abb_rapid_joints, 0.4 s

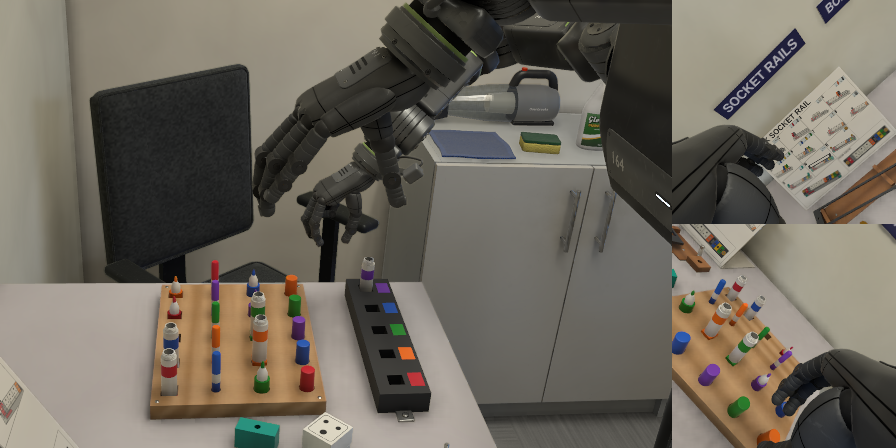R joints 44 79 -73 126 32 -47 60, 435 -288 148, 3 1 -100, 99 14 3, 30, tips 12 18 105, 20 61 105, 5 60 105, -8 34 55, -18 33 50. L joints -24 132 34 107 101 -54 46, 529 265 465, 0 0 -100, -100 0 0, 81, tips 13 10 103, 18 -89 104, 3 -90 105, -11 -90 102, -24 -88 86. Torso joints 816. Base. Camera 621 836 720, -15 -89 -43, -99 13 7
T_ROB_R: MoveAbsJ [44.4,79.0,-73.3,126.1,31.6,-47.0,59.9], vmax, fine, tool0;
T_ROB_R: g_MoveTo 29.7;
T_ROB_R: Set_thumb [12.5,18.2,104.7];
T_ROB_R: Set_index [20.3,60.7,105.0];
T_ROB_R: Set_middle [5.3,60.4,104.9];
T_ROB_R: Set_ring [-8.4,33.7,55.2];
T_ROB_R: Set_little [-18.2,33.0,49.7];
T_ROB_L: MoveAbsJ [-24.0,131.7,34.2,107.1,101.2,-53.8,45.6], vmax, fine, tool0;
T_ROB_L: g_MoveTo 80.6;
T_ROB_L: Set_thumb [12.6,10.3,103.3];
T_ROB_L: Set_index [17.8,-89.0,104.3];
T_ROB_L: Set_middle [3.4,-89.5,105.2];
T_ROB_L: Set_ring [-10.6,-90.1,102.1];
T_ROB_L: Set_little [-23.7,-87.9,85.7];
Set_torso [816.0];
Set_base [0.0,0.0,0.0];

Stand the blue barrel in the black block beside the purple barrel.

T_ROB_R: MoveAbsJ [53.4,58.4,-72.2,109.5,38.0,-56.2,53.0], vmax, fine, tool0;
T_ROB_R: g_MoveTo 29.6;
T_ROB_R: Set_thumb [12.6,17.8,104.6];
T_ROB_R: Set_index [20.3,60.8,105.0];
T_ROB_R: Set_middle [5.3,60.5,104.9];
T_ROB_R: Set_ring [-8.4,33.8,54.7];
T_ROB_R: Set_little [-18.0,33.0,49.8];
T_ROB_L: MoveAbsJ [-23.8,131.6,34.2,107.2,101.2,-53.8,45.7], vmax, fine, tool0;
Set_base [0.1,0.1,0.0];
